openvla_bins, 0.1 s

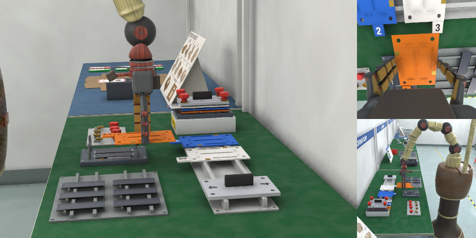R -93 45 1598, 2 98 22, 11 22 -97, 115. Base. Camera 1277, -2 -97 -22

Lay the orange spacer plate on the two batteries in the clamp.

112 126 139 128 128 128 204 128 128 128
